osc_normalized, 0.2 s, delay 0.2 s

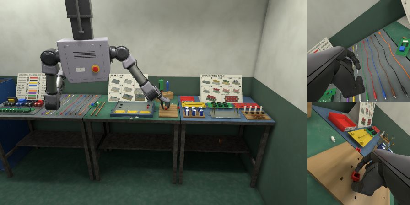R 303 -606 810, 1 -4 -100, -7 -100 4, 17, tips 14 25 124, 22 68 125, 5 45 63, -12 43 56, -28 40 50. L 460 310 1007, 0 0 -100, -100 0 0, 9, tips 15 -30 108, 22 -63 110, 5 -44 74, -11 -40 66, -27 -38 59. Base. Camera -1312 -172 1599, 90 -18 -40, -20 -98 -1

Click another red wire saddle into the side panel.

[-0.005, 0.002, 0.085, -0.014, -0.001, -0.014, 0.65, 0.000, 0.000, 0.000, 0.000, 0.000, 0.000, 0.000, -0.007, 0.025, 0.000, -0.013, 0.025, 0.000, -0.006, 0.025, 0.000, 0.000, 0.000, 0.000, 0.000, 0.000, 0.82, 0.000, 0.000, 0.000, 0.000, 0.000, 0.000, 0.000, 0.000, 0.000, 0.000, 0.000, 0.000, 0.000, 0.000, 0.000, 0.000, 0.000, 0.000]
